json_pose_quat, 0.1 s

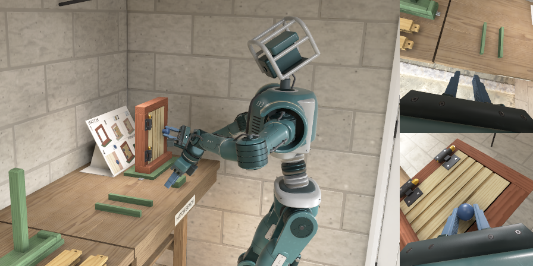R 567 -540 182, 89 32 34, -12 -56 82, 32. L 427 238 200, 53 -16 -84, -27 -96 1, 30. Base. Camera 201 1813 804, 8 -96 -25, -100 -9 4
{"right": {"position": [0.567, -0.540, 0.182], "rotation": [0.289, 0.439, 0.372, 0.765], "gripper": 0.032}, "left": {"position": [0.427, 0.238, 0.200], "rotation": [0.045, 0.950, -0.126, 0.284], "gripper": 0.030}, "base": [0.000, 0.000, 0.000]}

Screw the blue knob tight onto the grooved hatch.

{"right": {"position": [0.570, -0.540, 0.182], "rotation": [0.285, 0.445, 0.357, 0.770], "gripper": 0.025}}
